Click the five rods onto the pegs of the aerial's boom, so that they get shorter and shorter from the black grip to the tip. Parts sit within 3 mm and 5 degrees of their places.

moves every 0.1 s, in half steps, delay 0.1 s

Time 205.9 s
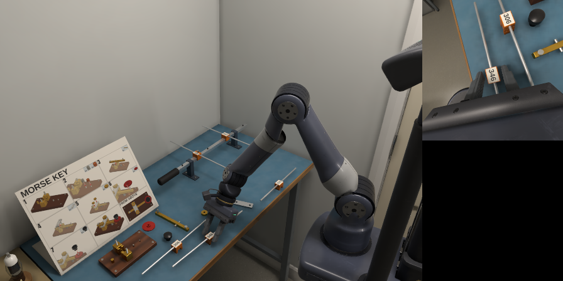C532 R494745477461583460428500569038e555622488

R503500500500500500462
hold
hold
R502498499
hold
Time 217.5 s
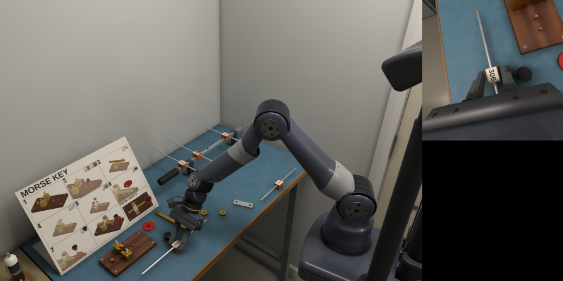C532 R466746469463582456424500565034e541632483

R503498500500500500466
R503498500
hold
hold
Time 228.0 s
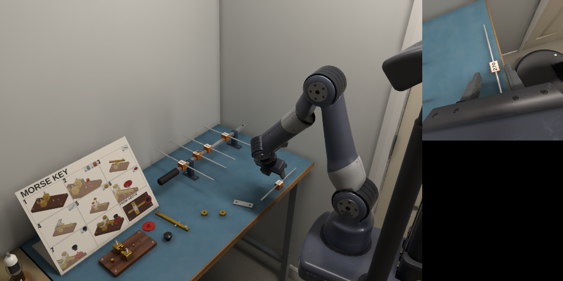C532 R561730545536583542576500435049e578610491

hold
R501500502
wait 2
R508516504500500500495
R514532509
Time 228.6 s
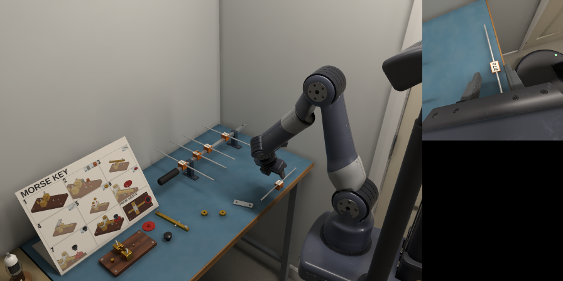C532 R561730545536583542576500435049e578611492

R516540511501502502500
R514542512
R513540513
R511536512500500500494
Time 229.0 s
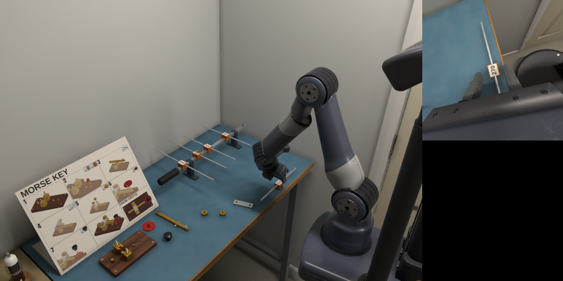C532 R564738547536583542575501434044e573614497

R509530508
R508524507
R506514505
hold
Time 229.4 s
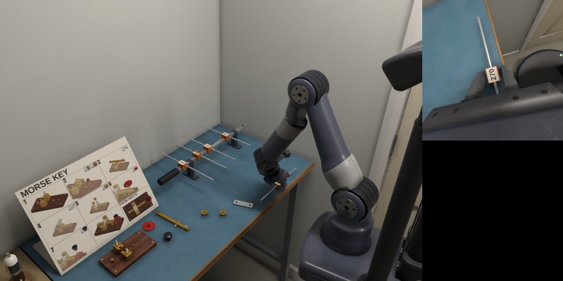C532 R566745549536583542575501434038e569618503

hold
R500498500500500500462
hold
R502500499
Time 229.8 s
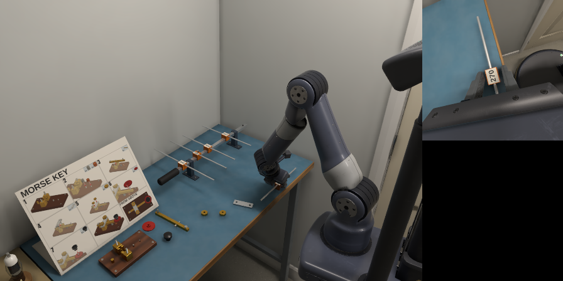C532 R566746550536583542575501434033e569618503

R502500499
hold
hold
R501478502500498500500
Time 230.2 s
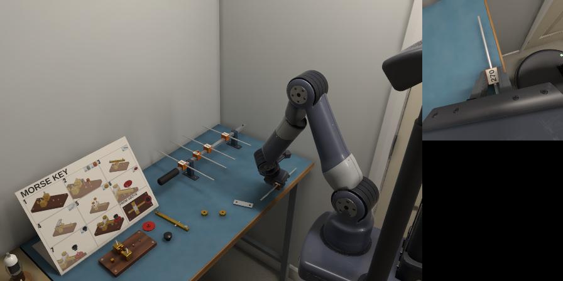C532 R566746550536583542575501434023e569618503

R499452506500496500500
R496430521500490500500
R487418543500482500500
R478416570500470500500
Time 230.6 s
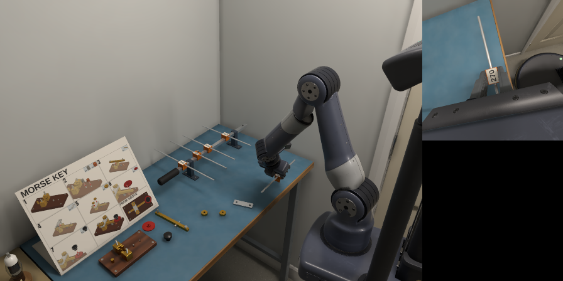C532 R565734553533583544579501439023e576613498

R471424590500458500500
R466440601502452499500
R464452605502450499500
R464462605502450499500
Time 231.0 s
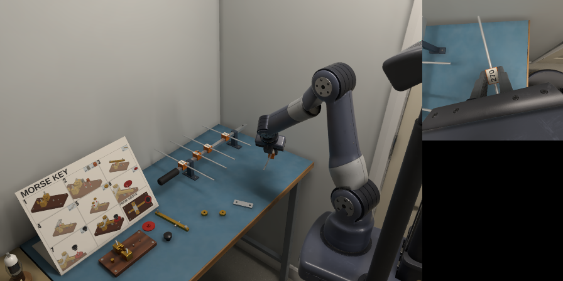C532 R558719573518583552594501467023e585610496

R465472602502450499500
R463478604500450500500
R462482602500450500500
R462488602502448499500
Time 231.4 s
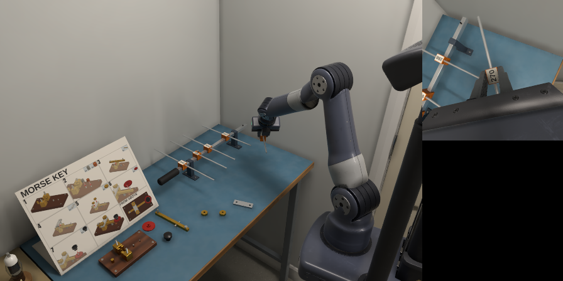C532 R550713596498584555600501503023e586612504

R462492599502450499500
R462496599500450500500
R462500599500448500500
R464504598500450500500
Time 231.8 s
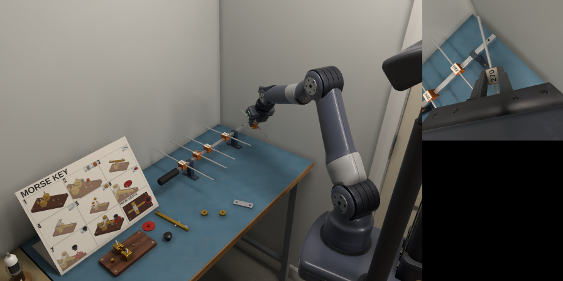C532 R542712619478583550591500540023e585620519

R465510592500452500500
R469516581501456502500
R475520567501464502500
R481522545502474499500
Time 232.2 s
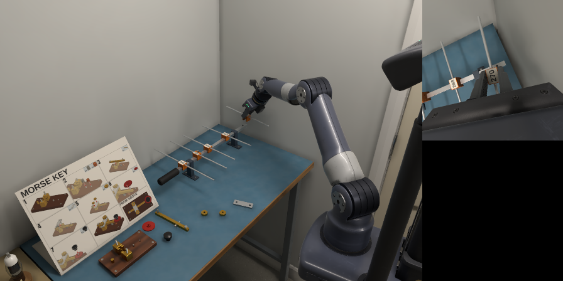C532 R535715639462583540573501569023e584637537

R488524524502486499500
R496514511501494502500
hold
R502498496500500500500
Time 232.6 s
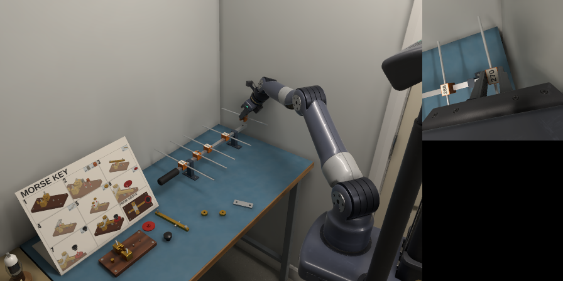C532 R533719644458583536566500576023e583648544

hold
hold
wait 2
R502496496
hold
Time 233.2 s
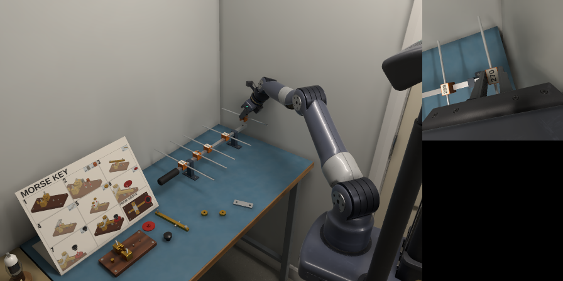C532 R533719644458583536566500576023e583648544

hold
hold
R499510498
R496522498
R496528498
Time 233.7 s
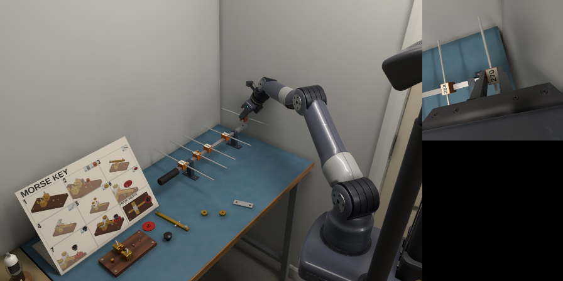C532 R533719644458583536566500575023e583648544

R498524497
R500518497
R500516497
R502514499
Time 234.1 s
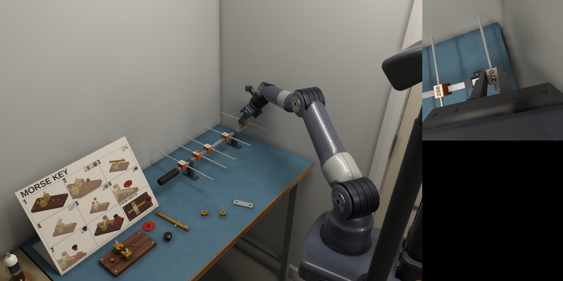C532 R532725644458583536566500576023e582650545

R502512499
R500514500
R502508499
R500504497
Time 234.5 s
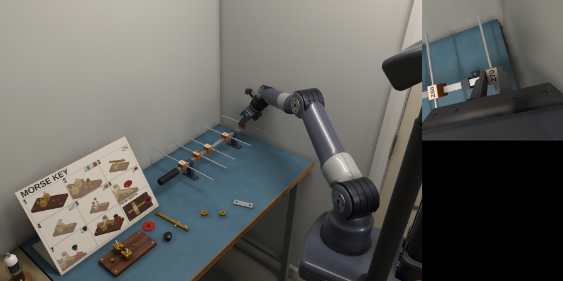C532 R532729644458583536566500575023e582651546

hold
hold
R499512498
R500518500
R500526500
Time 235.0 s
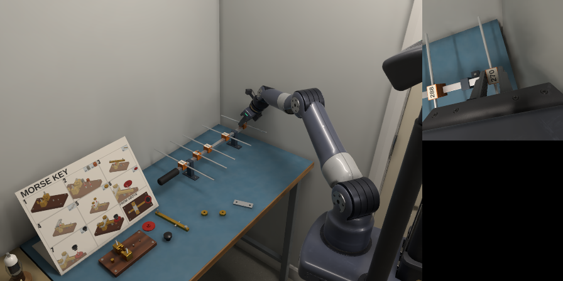C532 R532729644458583537566500575023e582651546

R500534500
R500534500
R500532500
R500524500
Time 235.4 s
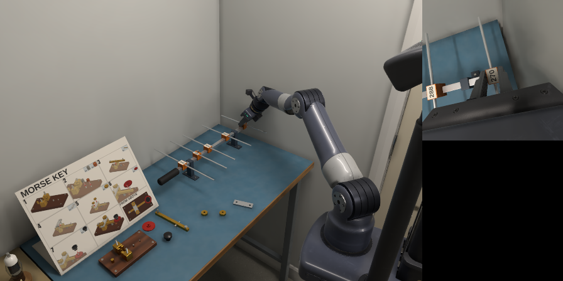C532 R533729644457582538566500575023e582651546

R500514500
R500506500
R500498500
R500496500
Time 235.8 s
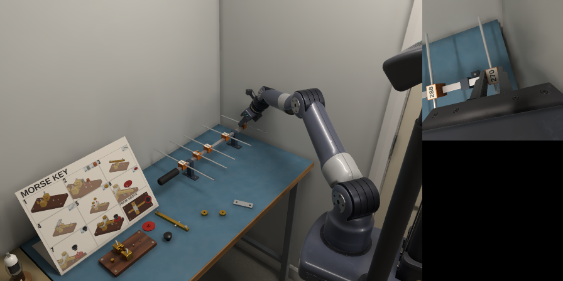C532 R533729644457582537566500576023e582651546

R500492500
hold
hold
R500492500500500500513
hold
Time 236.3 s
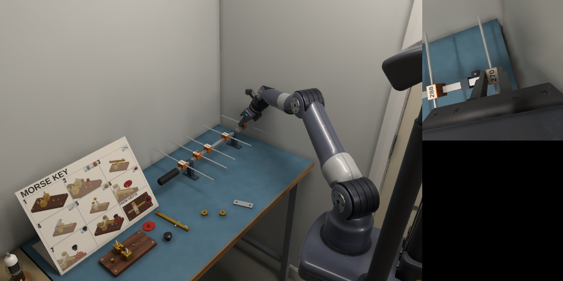C532 R533729644458583536566500576023e582651546

hold
hold
hold
hold
R502480496
